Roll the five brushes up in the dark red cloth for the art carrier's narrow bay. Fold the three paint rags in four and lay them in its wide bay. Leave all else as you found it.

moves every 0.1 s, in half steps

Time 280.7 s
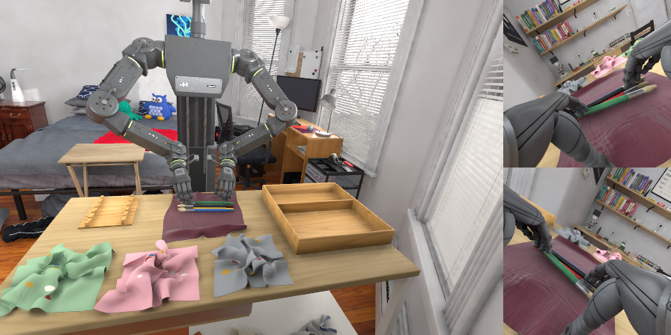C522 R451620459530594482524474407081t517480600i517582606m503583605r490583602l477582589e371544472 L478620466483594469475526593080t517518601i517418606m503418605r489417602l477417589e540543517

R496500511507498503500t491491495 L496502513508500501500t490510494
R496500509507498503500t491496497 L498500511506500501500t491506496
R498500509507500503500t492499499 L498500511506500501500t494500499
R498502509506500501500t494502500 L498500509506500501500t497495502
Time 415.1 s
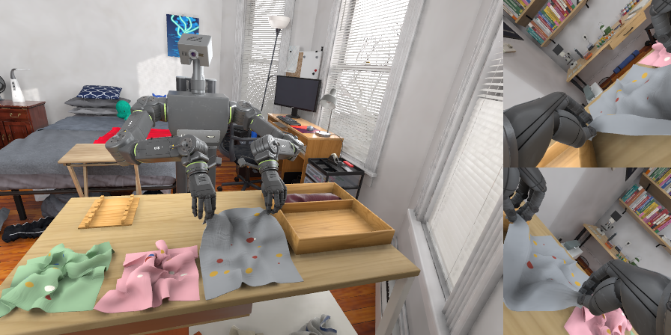C522 R478598399507599485543483411000t514534604i518544605m506547605r489540602l477541592e396574455 L522598411505599484470517594000t513465603i518455605m503453605r489460602l477458592e547576506

R478450522487512494500e468484494 L492450522487502496500e525468516
R478450524487510494500e468472492 L492450524487502496500e523470516
R479450528487510494500e466460490 L493450526487504496500e523468516
R480448532487508494500e468456490 L491448528487502496500e524466518
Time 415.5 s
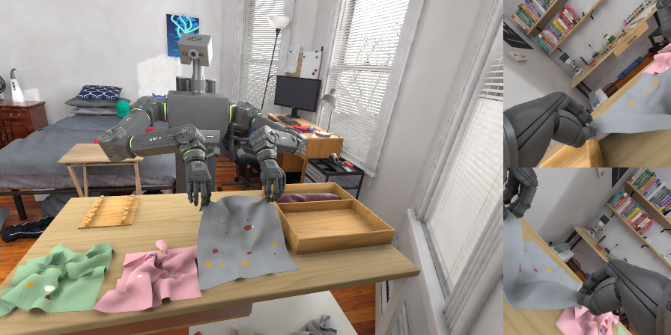C522 R475590402509597477537475411000t514534604i518544605m506547605r489540602l477541592e391571453 L521590415507597476472525593000t513465603i518455605m503453605r489460602l477458592e552571509

R480444536487508494500e468452492 L490444532485502495500e524466518
R479442539487508494500e468448492 L487442537485502495500e524464522
R477440543485508495500e468438494 L486440543483502495500e527462527
R478440547485508495500e469426496 L486438547483502495500e528456529
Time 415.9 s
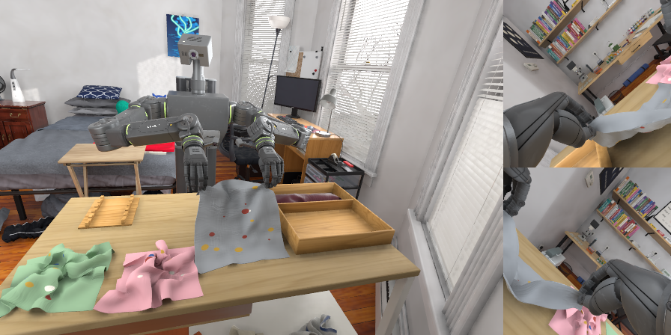C522 R471580408511594468532466412000t513534604i518544605m506547605r489540602l477541592e385562452 L519580421510594467474534590000t513465603i518455605m503453605r489460602l477458592e556565513

R479438549485508495500e473406499 L485438550483502495500e526450530
R479438549485508495500e474386503 L485438550485502495500e526444530
R479440549485508495500e478374510 L483440550485502497500e521452527
R478442547485508495500e483376517 L485442550485502497500i497523488e520456529
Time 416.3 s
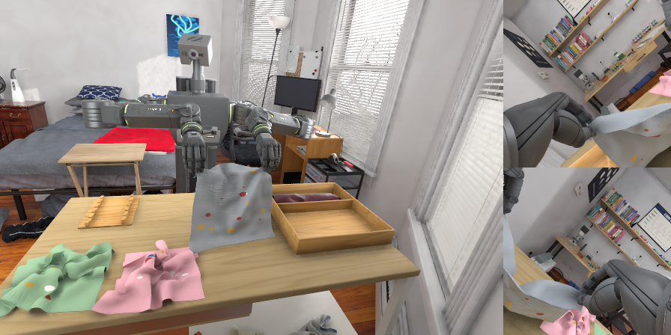C522 R468570416513590459527457414000t513534604i518544605m506547605r489540602l477541592e380545452 L517570428512590458476543587000t513465603i518454605m503453605r489460602l477458592e560556518

R478446545485506497500e488382525 L484446548485502497500e515460528
R481450540487506496500e495394527 L486450543487502496500e513458526
R482458536489504498500e497408529 L489458537489502496500m501511495e510462522
R485464531491504498500e501426526 L490464532491502498500t506464476e506470521
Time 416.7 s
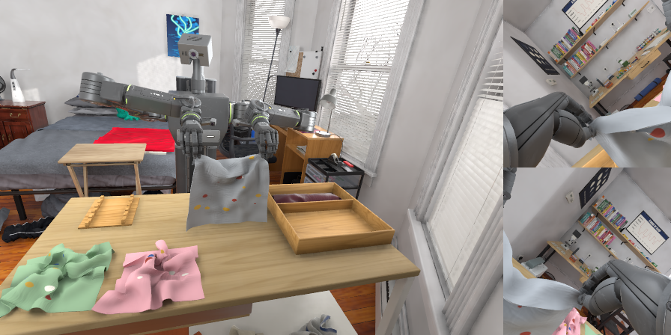C522 R465563422514587452523450417000t513534604i518544605m506547605r489540602l477541592e378527456 L515562435513586451478550583000t513465603i518455606m502454605r489460602l477458592e562550523

R488474523494504499500e502446522 L492474524492500499500e505478513
R493480516496502499500r500499500e503462516 L493482518494500499500i497524488e502484512
R496488509 Lm503511495
L497494505i497524487
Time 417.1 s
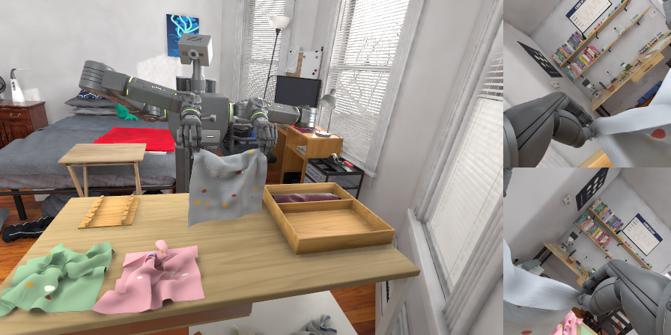C522 R464559424514585449522448418000t513534603i518544605m506547605r489539602l477541592e378519460 L514559437514585449478553582000t513466603i518455606m503454605r489460602l477458592e563546525

Lt506463476r500501500l500501500
hold
L498498502
hold
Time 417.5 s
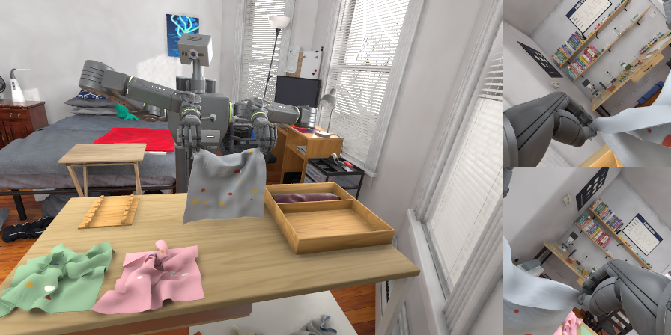C522 R464559424514585450522448418000t513534603i518544605m506547605r489539602l477541592e378519460 L514559437514585449478553582000t514465604i518455606m505453605r489461602l477459592e563546525

Li497524487m499512494
R498500502
hold
Lt506463475i497525487
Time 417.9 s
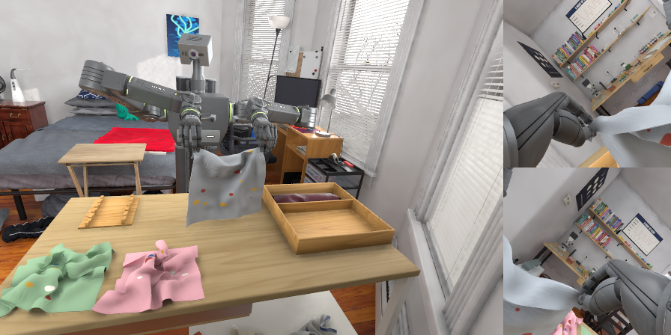C522 R464560424514585450522448418000t513534603i518544605m506547605r489539602l477541592e378519460 L514559437514585449478553582000t513465604i518455606m500454605r489461602l477459592e563546525

hold
hold
Lt506462475l500501500
hold
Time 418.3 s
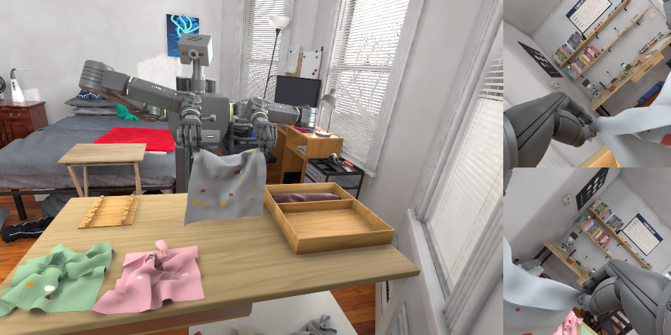C522 R464560424514585450522448418000t513534603i518544605m506547605r489539602l477541592e379519460 L514559437514585449478553582000t513466604i518455606m500454605r489461602l477460592e563546525

hold
Lm504512494
hold
hold
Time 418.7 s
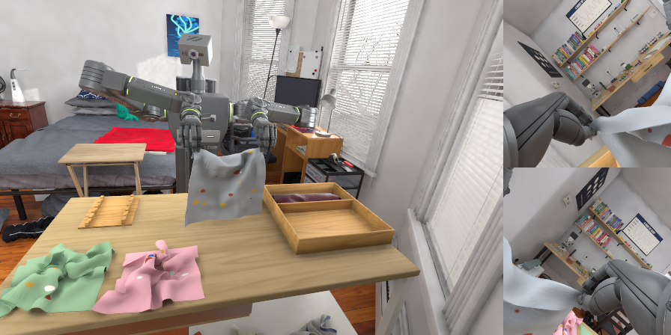C522 R464560424514585450522448418000t513534603i518544605m506547605r489539602l477541592e379519460 L514559437514585449478553582000t514465604i518455606m507454605r489461602l477460592e563546525

hold
hold
hold
hold
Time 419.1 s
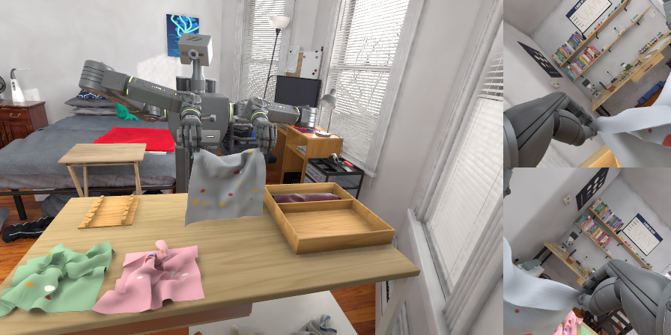C522 R464560424514585450522448418000t513534603i518544605m506547605r489539602l477541592e379519460 L514559437514585449478553582000t514465604i518455606m508454605r489461602l477460592e563546525

hold
hold
hold
hold
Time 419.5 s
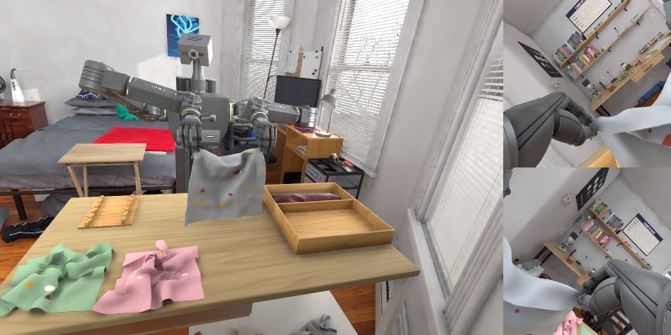C522 R464560424514585450522448418000t513534603i518544605m506547605r489539602l477541592e379519460 L514559437514585449478553582000t514465604i518455606m508454605r489461602l477460592e563546525

hold
hold
hold
hold
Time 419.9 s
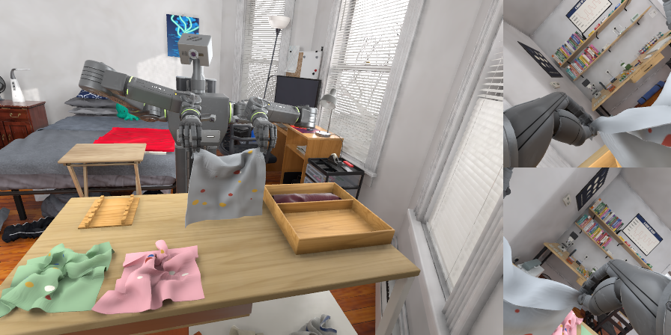C522 R464560424514585450522448418000t513534603i518544605m506547605r489539602l477541592e379519460 L514559437514585449478553582000t514465604i518455606m508454605r489461602l477460592e563546525

hold
hold
hold
hold
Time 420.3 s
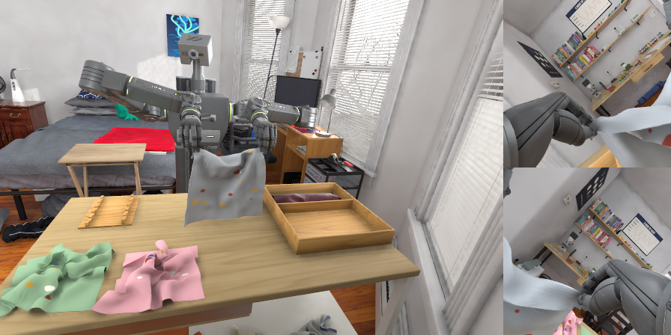C522 R464560424514585450522448418000t513534603i518544605m506547605r489539602l477541592e379519460 L514559437514585449478553582000t514465604i518455606m508454605r489461602l477460592e563546525

hold
hold
hold
R496500503e503494504 L499498504
R493500505498500500500e501488506 L497500507
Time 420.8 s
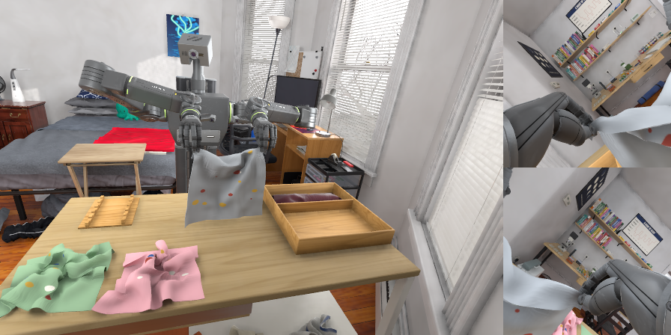C522 R464560424514585450522448418000t513534603i518544605m506547605r489539602l477541592e379519460 L514559437514585449478553582000t514465604i518455606m508454605r489461602l477460592e563546525

R490500510e500482510 L496500513498500498500
R484500515496500499500e494482511 L495500517
R479502518e490482512 L494502523496500499500
R475502521496500499500e486482513 L495502525496500499500
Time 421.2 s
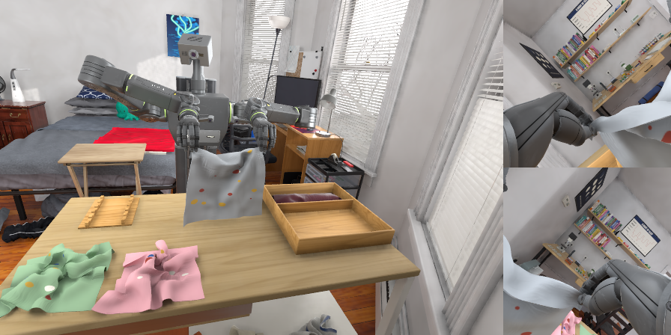C522 R462560426514584448522446419000t513534603i518544605m506547605r489539602l477541592e378516462 L514560440514584447478555581000t514465604i518455606m508454605r489461602l477460592e564546526

R471504522496500499500e486482513 L495504529496500499500
R472504524496500499500e486484513 L495504529496500499500
R472504524496502499500e486482515 L493502530496500499500
R472502524496502499500e489480516 L493502528496500499500
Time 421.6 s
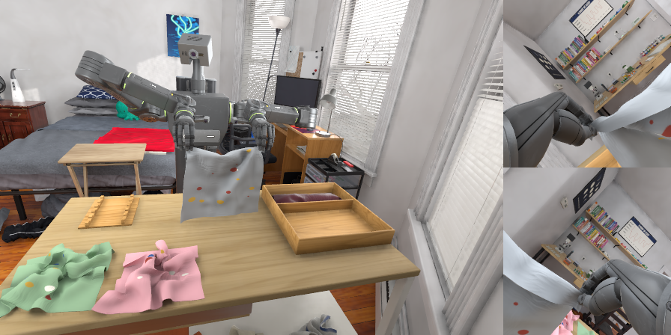C522 R458561430514583446521444420000t513534603i518544605m506547605r489539602l477541592e375513464 L513560444515582445479557580000t514465604i518455606m508454605r489461602l477460592e565547529

R473502521496500499500e491478518 L495502525496500499500
R477502519496500499500e493478516 L496502523
R483502515e499480514 L495502519
R488502510e502482512 L497502515498500498500e501494508
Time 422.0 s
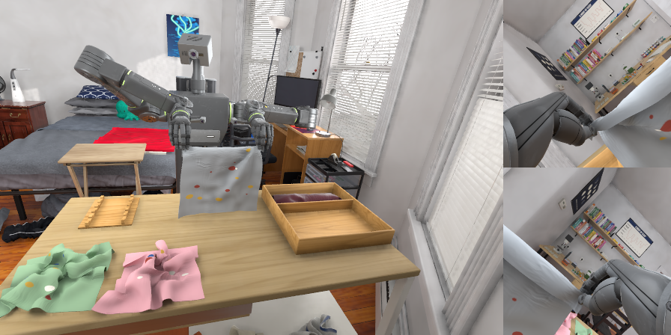C522 R454561432515581444521442421000t513534603i518544605m506547605r489539602l477541592e373509467 L513561448515581444479558579000t514465604i518455606m508454605r489461602l477460592e566548531

R493500507e504486509
hold
hold
hold
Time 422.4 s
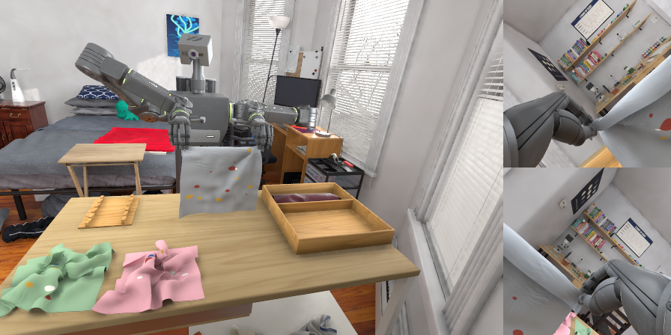C522 R454561433515581444521442421000t513534603i518544605m506547605r489539602l477541592e374507468 L513561448515581443479559578000t515465604i518455606m508454605r489461602l477460592e566547531

hold
hold
hold
hold
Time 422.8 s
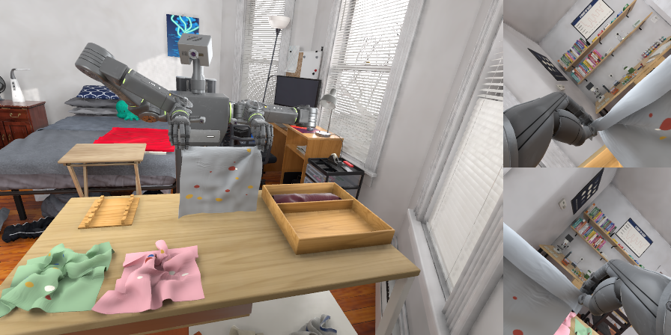C522 R454561433515581444521442421000t513534603i518544605m506547605r489539602l477541592e374507468 L513561448515581443479559578000t515465604i518455606m508454605r489461602l477460592e566547531

hold
hold
hold
hold
hold
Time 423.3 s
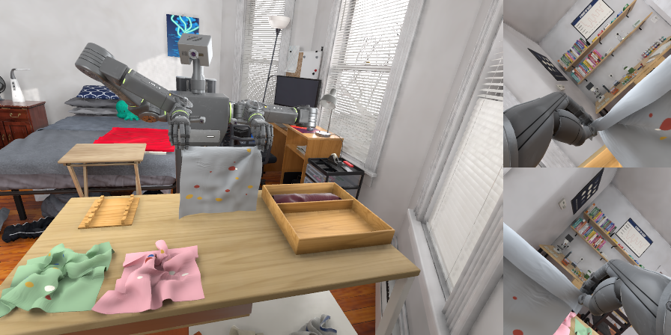C522 R454561433515581444521442421000t513534603i518544605m506547605r489539602l477541592e374507468 L513561448515581443479559578000t515465604i518455606m508454605r489461602l477460592e566547531

R500508490e508496501 L502502489502500502500
R504520477502500502500e516492501 L504508477
R509534460507500503500e521502494 L509516460507500503500
R512544447511500502500e521516484 L512524447511500502500
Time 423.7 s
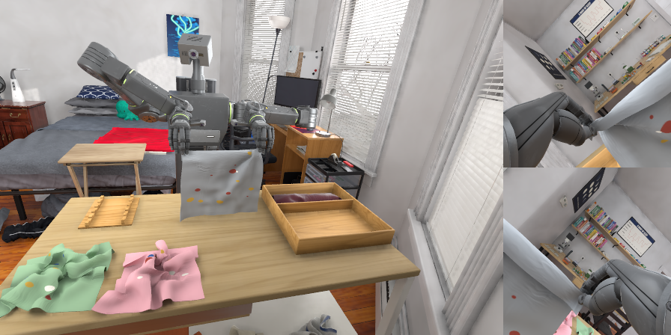C522 R455565429514583446521444420000t513534603i518544605m506547605r489539602l477541592e376507468 L514563444515582445479557580000t515465604i518455606m508454605r489461602l477460592e565547530

R515552438515500503500e517536472 L517532438515500503500
R516556432519500505500e514546467 L518542432517500505500
R517562430521500506500e518548466 L517552430521500506500
R517562430523500506500e523542469 L517560430523500506500
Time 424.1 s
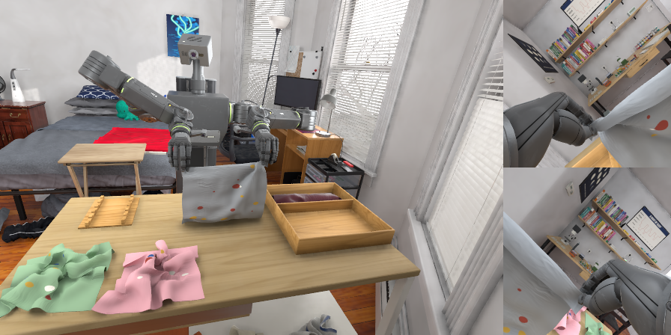C522 R458575417511588455523453415000t513534603i518544605m506547605r489539602l477541592e379513463 L517570433512588454477547585000t515465604i518455606m508454605r489461602l477460592e563548525

R515554438521500504500e524536475 L515556440523500506500
R510542453519500505500e519526482 L512544453517500505500
R505524473e512516490 L507526474511500504500
Re507508495 L502512489i497526486
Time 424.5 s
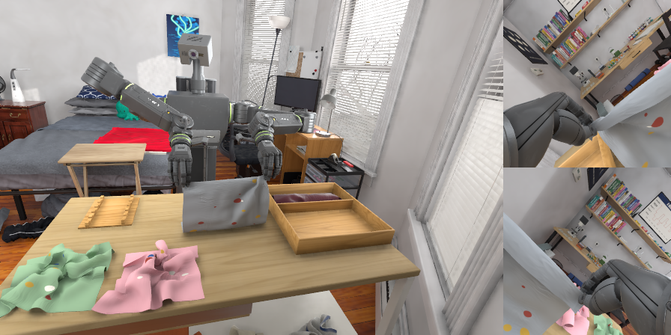C522 R460582410509593464524463410000t513535603i518544605m506547605r489539602l477541592e382517460 L519578426510593464476538589000t515465604i518455606m508454605r489461602l477460592e561550519

hold
hold
hold
R498500500
hold
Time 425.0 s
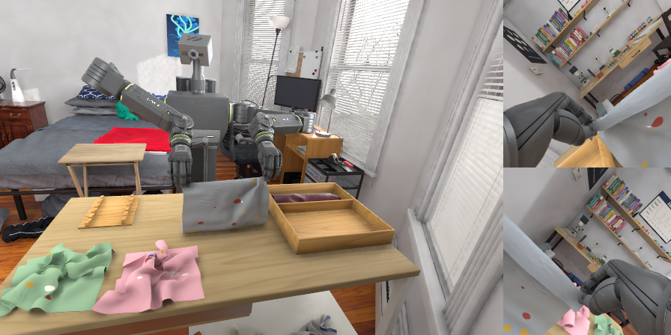C522 R460582410509593464524463410000t513535603i518544605m506547605r489539602l477541592e382517460 L519578425509593464476537590000t515465604i518455606m508454605r489461602l477460592e561550519

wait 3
R499506494502500500500 L501506496502500500500
R501516486504500501500 L504516487504500501500
R505532475508500501500e511532484 L505532475506500501500
R510544466511500502500e512548477 L508542466511500502500
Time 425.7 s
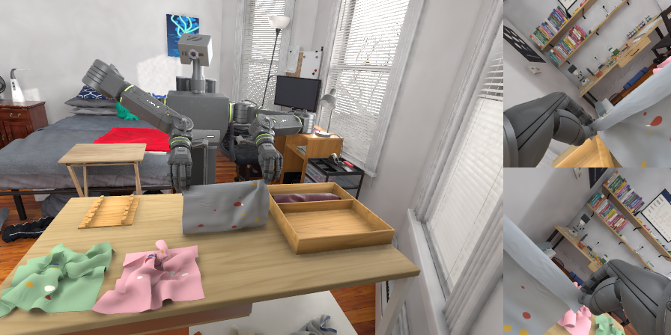C522 R460584408509594466524465410000t513535603i518544605m506547605r489539602l477541592e383519459 L519580424509593466476536590000t515465604i518455606m508454605r489461602l477460592e560551517

R509552462511500502500 L510550464511500502500
R508552464511500502500 L508550468511500502500
R505548473509500502500 L506548477509500502500
R503542483509500502500 L503542485507500503500
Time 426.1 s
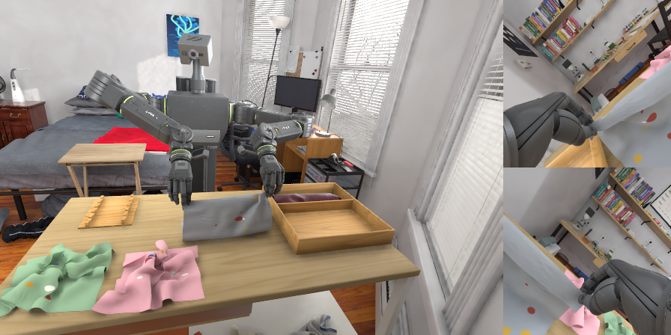C522 R462593402507596472524471407000t513535603i518544605m506547605r489539602l477541592e386527456 L521589418508596471475530592000t515465604i518455606m508454605r489461602l477460592e557553514

R502538487 L502540491507500503500
R501536492506500501500 L501538494506500501500
R501536494i497477488 L499538496506500501500
R499536496504500501500 L500540498e495510493
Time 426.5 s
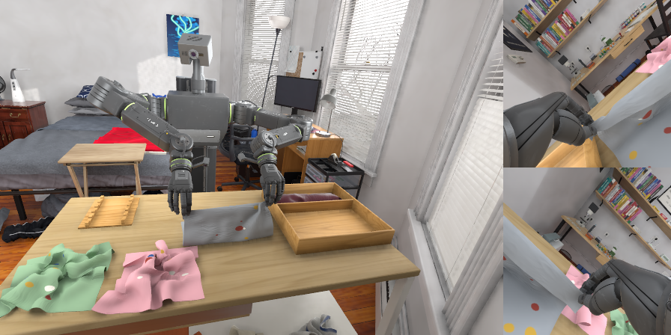C522 R463599400506597476524475406000t513535603i518544605m506547605r489539602l477541592e388531454 L521596416507597475475526593000t515465604i518455606m508454605r489461602l477460592e556556512

R498536500504498501500 L499540504504500501500
R497536507506498501500l500499500e511516496 L498540511504500501500
R495536515506500501500e509514496 L495542519506500501500
R494536521506500501500e501524494 L493542526506500501500
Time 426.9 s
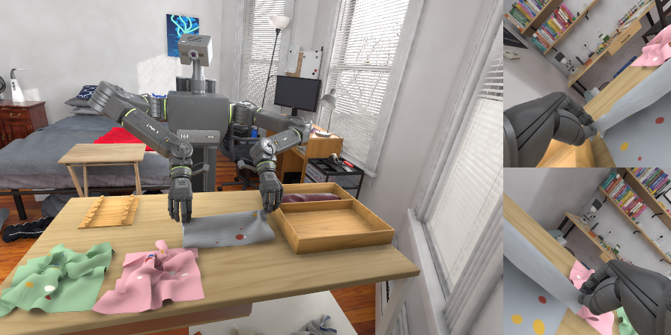C522 R463605400506597479525478406000t513535603i518544605m506547605r489539602l477541592e389534453 L521603417506597478475523594000t515465604i518455606m508454605r489461602l477460592e556558512

R493536526507500503500e490538492 L491542530506500501500
R491534526 L490540532507500503500
R491534528506500501500 L490538534507500503500
R491530530506500501500 L489536537507500503500
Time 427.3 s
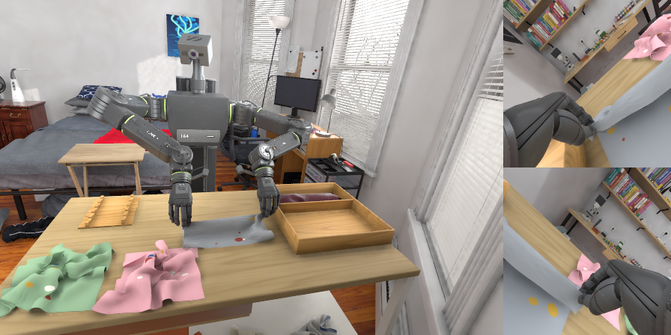C522 R461611404505598482525481405000t513535603i518544605m506547605r489539602l477540592e387539452 L519610422505598481475519595000t515465604i518455606m508454605r489461602l477460592e557560513

R490528534506500501500 L489534539506500501500
R490526534507500503500 L489532539506500501500
R489522530507500503500 L490526534506500501500
R492516524 L493518526
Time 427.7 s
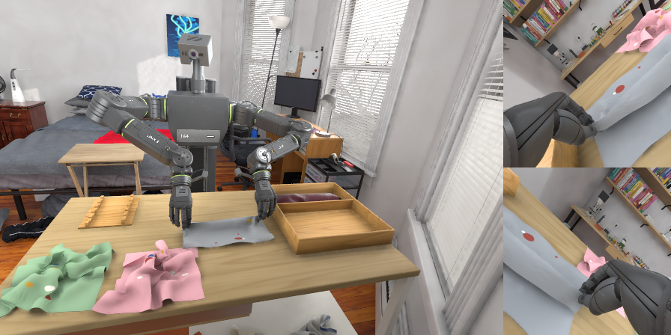C522 R460616410504599485525485404000t513535603i518544605m506547605r489539602l477540592e386541452 L518615428504599485475516595000t515465604i518455606m508454605r489461602l477460592e558562516

R495508515 L495512515504500501500
R498504509502500500500 L498506509
R499500504
hold
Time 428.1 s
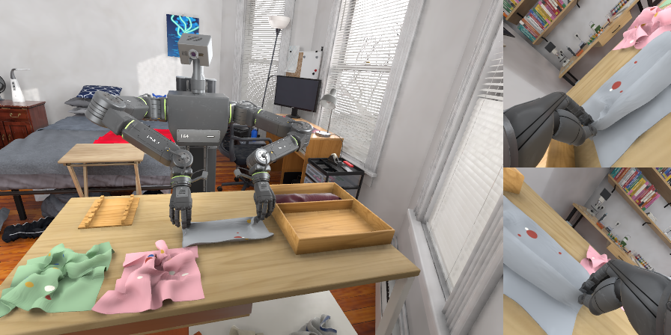C522 R460617411503599487525486404000t513535603i518544605m506547605r489539602l477540592e386541452 L517617430503599487474514596000t515465604i518455606m508454605r489461602l477460592e558563516

hold
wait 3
L500496502
hold
hold
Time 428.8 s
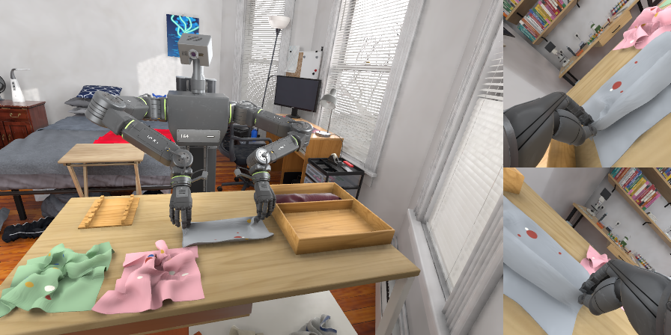C522 R460617412503599487525487404000t513535603i518544605m506547605r489539602l477540592e386541452 L518617430503599487474514596000t515465604i518455606m508454605r489461602l477460592e558563516

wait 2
R496500503 L498502502
R497504507 L499504506
R494506509 L498508511
R494510513 L496508513
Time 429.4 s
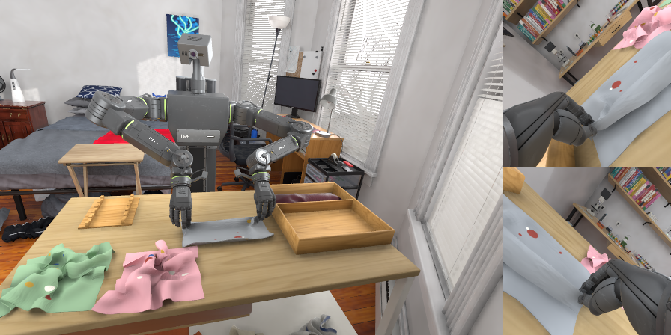C522 R459618412504599487526487404000t513535603i518544605m506547605r489539602l477540592e385542452 L518618431503599487475514596000t515465604i518455606m508454605r489461602l477460592e559563517

R492512514 L497510515
R492512514e502502500 L497510515
R492510514 L499510514
R494506511 L498508513
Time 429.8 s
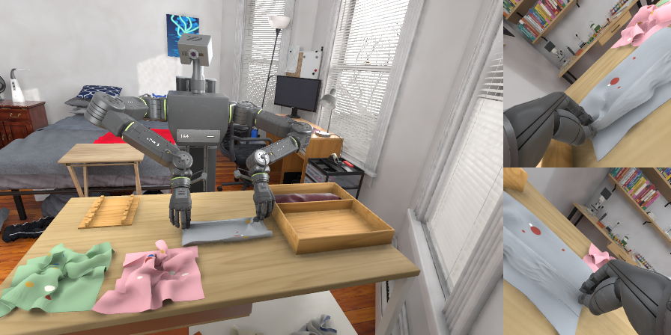C522 R459620414504599487525486404000t513535603i518544606m506547605r489539602l477540592e385542452 L517619433504599487474514596000t515465604i518455606m508454605r489461602l477460592e559564518

R495504507
hold
hold
hold
Rt505535478i497478488 Lt504463476i497525487
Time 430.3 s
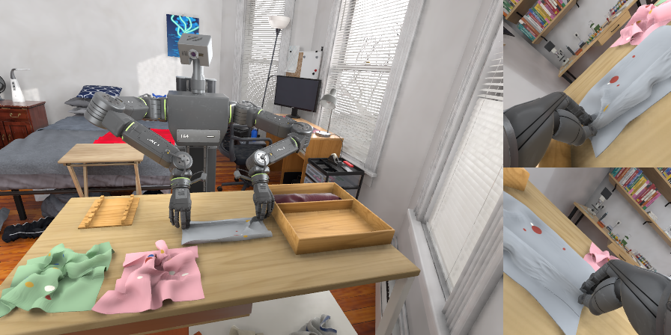C522 R458621415504599487525487404000t513535603i518544606m506546605r489539602l477540592e385542452 L517620434503599487474514596000t515465604i518455606m508454605r489461602l477460592e559564518

Rt503524487i498487493m498495496r500506501l499505501 Lt502475486i498515493m496507496r499494501l498494501
R498500502t500500499i499505499m498508499r499514501l498515501 Lt499500498i500496499m496493500r499486501l497483501
Rt500481502i500515500m498516500r499519500l500525500 Lt498519501i499484499m498487500r499476501l499479500
Rt500477502i501519500m499515501r500518499l501519499 Lt498522501i499483498m498486499r500484499l501480499
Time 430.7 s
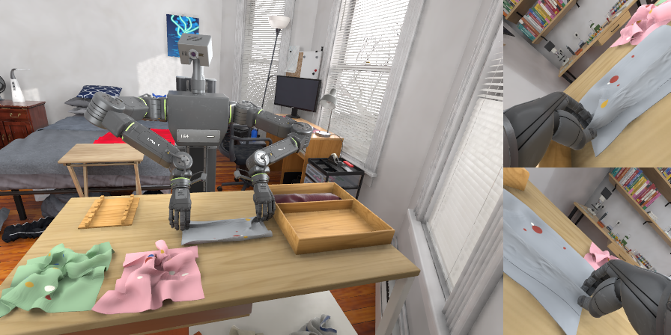C522 R458621415503599487525487404015t513527604i518553605m503557605r488555603l475559593e385542452 L517620434504599487474514596014t513472604i518445606m504445605r488444604l475443593e559564518

R498498502r501511499 Lt499520501i499485499m499488500r502493498l502489499
Rt500491500i500507500m500504500r501507500l501504499 Lt500508500i500494500m499494500r501495499l501494499
hold
Rt500498500i500499500 Li500501500r500496500
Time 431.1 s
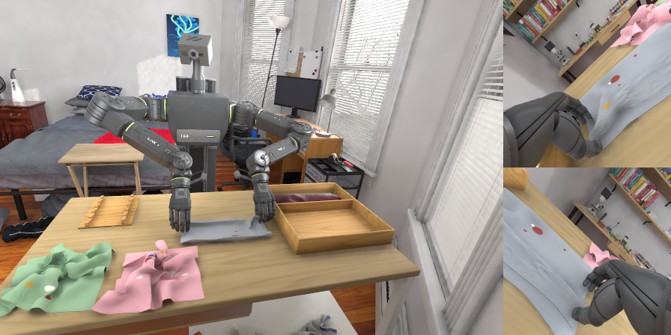C522 R458621415503599487525487404037t513515605i518564605m503564605r489564603l477566592e385542452 L517620434503599487474514596037t513485604i518436605m503436605r489437602l477434592e559564518

Ri500499500 Li500501500
hold
L499498504
R499500504 L497498505
R497500507 L497498507
L497500507
